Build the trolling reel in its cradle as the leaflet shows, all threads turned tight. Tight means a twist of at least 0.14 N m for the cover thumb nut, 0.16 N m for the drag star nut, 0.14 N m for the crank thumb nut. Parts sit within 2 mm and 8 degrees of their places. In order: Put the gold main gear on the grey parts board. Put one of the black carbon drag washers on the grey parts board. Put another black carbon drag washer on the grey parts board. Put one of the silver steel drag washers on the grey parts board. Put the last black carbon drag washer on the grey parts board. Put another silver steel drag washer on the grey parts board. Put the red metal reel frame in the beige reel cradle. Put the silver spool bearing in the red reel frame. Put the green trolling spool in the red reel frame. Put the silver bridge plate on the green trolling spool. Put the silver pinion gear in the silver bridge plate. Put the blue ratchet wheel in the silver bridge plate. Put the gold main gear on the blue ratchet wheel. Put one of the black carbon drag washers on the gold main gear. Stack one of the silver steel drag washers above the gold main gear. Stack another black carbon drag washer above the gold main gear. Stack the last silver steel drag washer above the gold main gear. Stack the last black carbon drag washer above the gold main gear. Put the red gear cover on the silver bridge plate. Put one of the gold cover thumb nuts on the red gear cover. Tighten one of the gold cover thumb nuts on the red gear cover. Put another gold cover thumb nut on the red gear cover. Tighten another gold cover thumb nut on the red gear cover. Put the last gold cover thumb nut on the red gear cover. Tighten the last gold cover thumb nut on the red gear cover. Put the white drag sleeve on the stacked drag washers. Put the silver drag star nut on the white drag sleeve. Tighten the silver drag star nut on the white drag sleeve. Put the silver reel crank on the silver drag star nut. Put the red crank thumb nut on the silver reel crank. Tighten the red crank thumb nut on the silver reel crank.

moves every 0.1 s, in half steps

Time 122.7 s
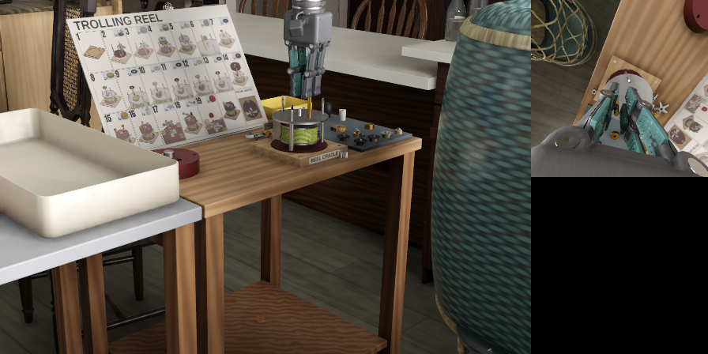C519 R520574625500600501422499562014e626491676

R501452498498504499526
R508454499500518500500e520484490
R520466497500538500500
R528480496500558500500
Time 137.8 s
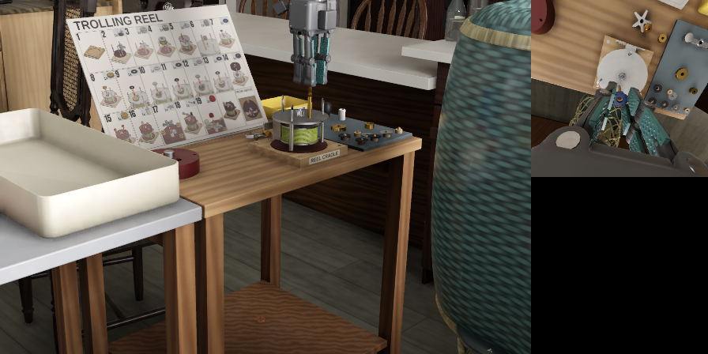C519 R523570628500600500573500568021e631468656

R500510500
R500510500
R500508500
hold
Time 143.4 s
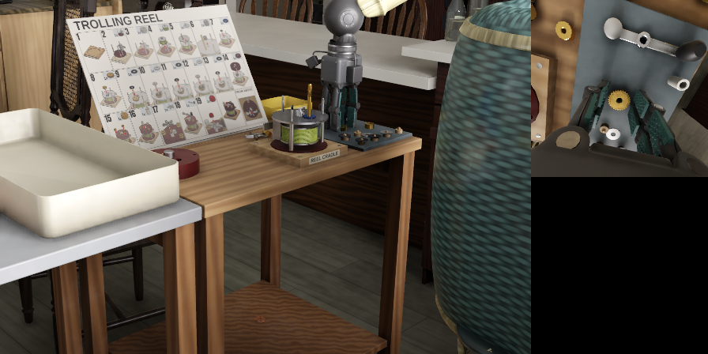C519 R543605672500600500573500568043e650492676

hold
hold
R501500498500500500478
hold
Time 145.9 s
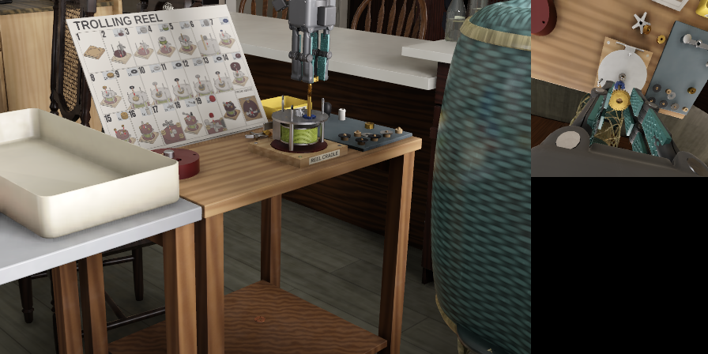C519 R522568628500600500573500568029e632468656

hold
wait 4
R501502498
R503504500
R501508498
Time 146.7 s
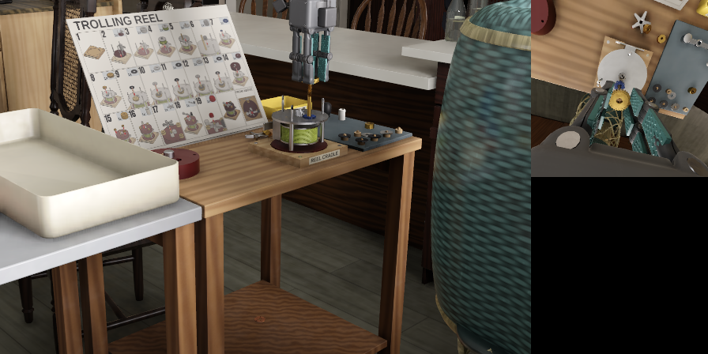C519 R523569628500600500573500568029e632468656

R500508500
R500510500
R500508500
R498508499
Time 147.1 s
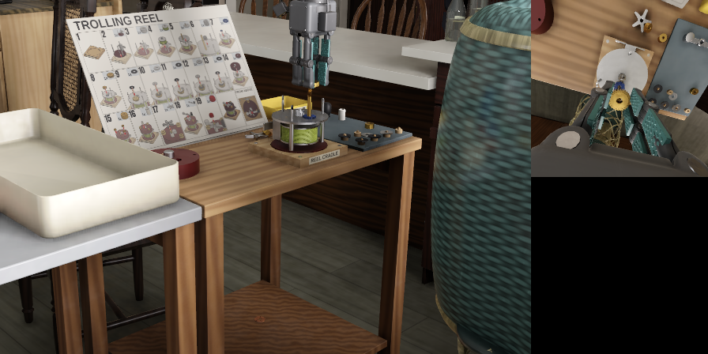C519 R523571628500600500573500568029e631468656

R498506499
hold
R501500498
hold
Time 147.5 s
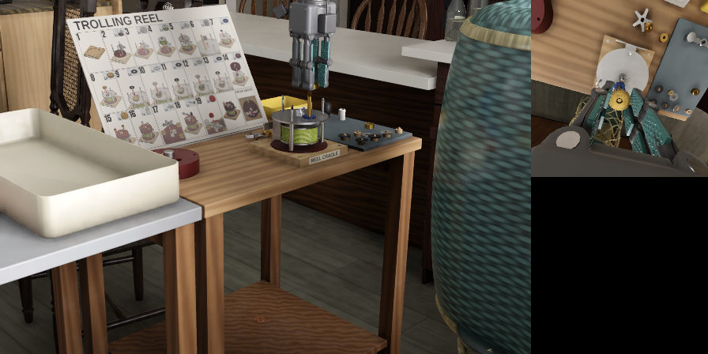C519 R523572628500600500573500568029e631468656

hold
R500518500
R500538500
R500556500e476512512
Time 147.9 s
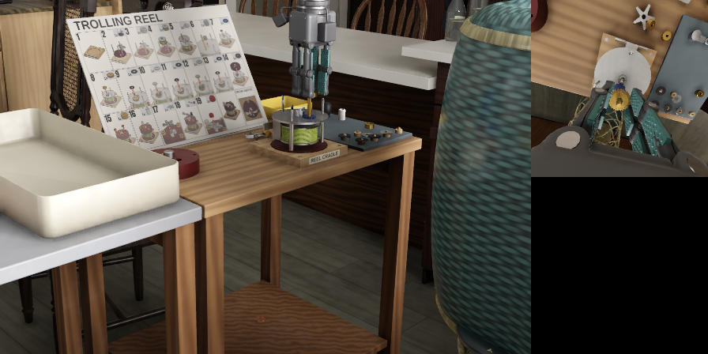C519 R523577628500600500573500568029e629468656

R498558499e473514515
R500548500e479512511
R500530500e486506505
R501516498e493504502
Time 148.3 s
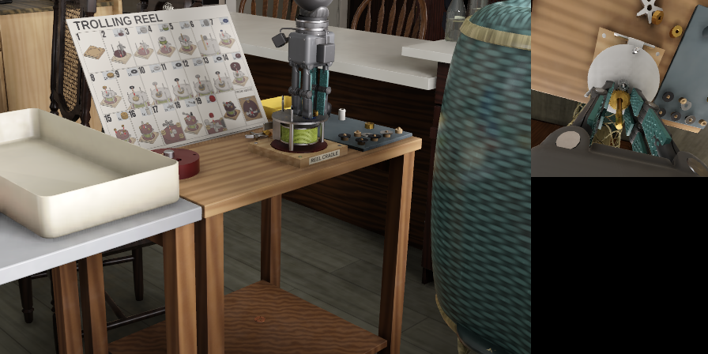C519 R523586628500600500573500568029e625471659

R500508500
hold
hold
R500500500
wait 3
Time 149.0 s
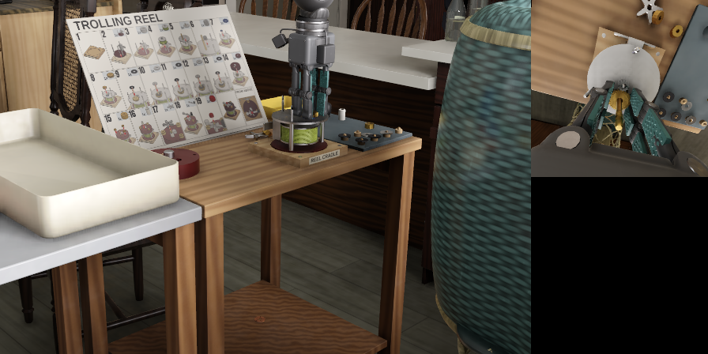C519 R523586628500600500573500568029e624471659

R500500500500500500510
R500500500500500500508
hold
hold
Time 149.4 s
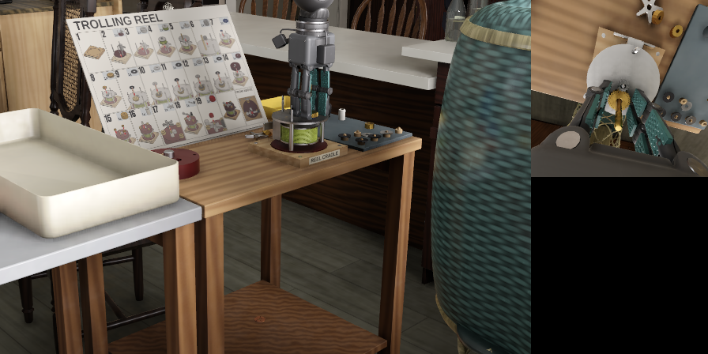C519 R523586628500600500573500568037e624471659

hold
hold
R498476499
R500450497
R501422498e534484488
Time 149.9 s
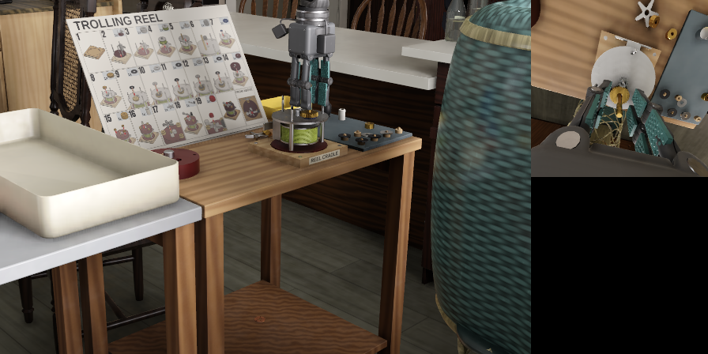C519 R523579628500600500573500568037e627469657

R503410500500498500503e540488490
R514428508500486500500e546500502
R531458516501468498500e551518519
R551488529501448498500e562540540
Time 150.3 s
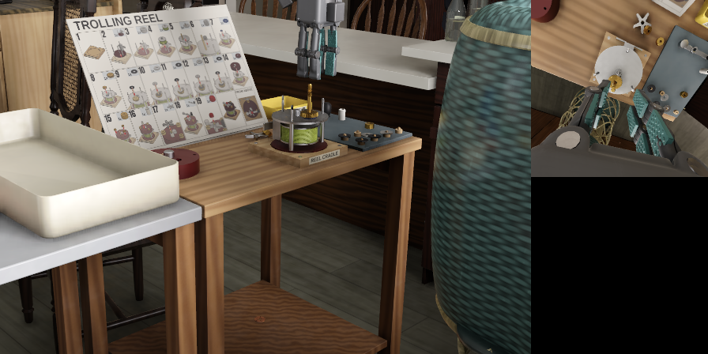C519 R527566631499600501561500579040e637470658

R564512539501434498500e574558554
R570532541498428499500e575570560
R571544539500428497500e572578557
R569556538501428498500
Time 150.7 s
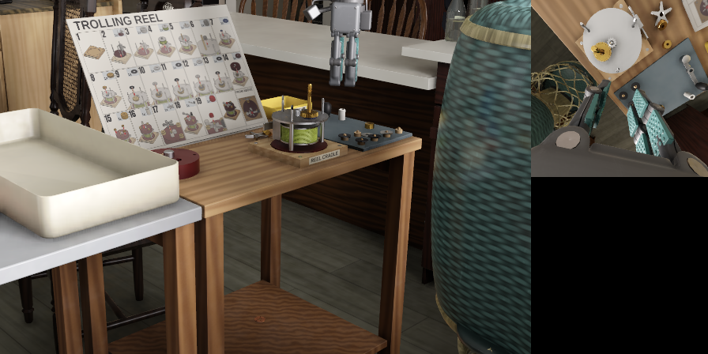C519 R542573639500600500513500599040e653484670

R568568537501430498500
R563578536501434498500
R556582532501442498500e552580537
R545576524500454500500e541570529
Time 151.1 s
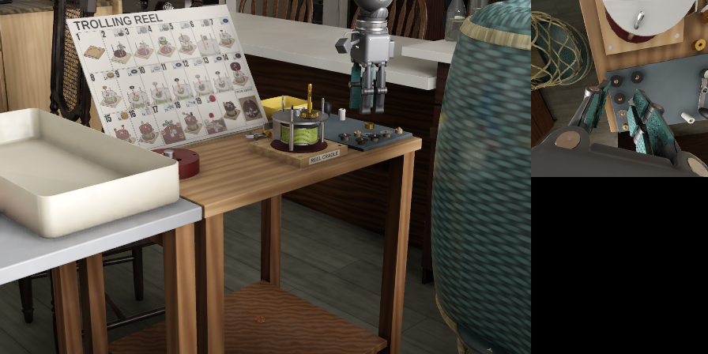C519 R555590647500600500468500595040e666502679

R532564517500466500500e530552520
R520544510501478498500e517534513
R511528506501488498500
R504514501500494500500
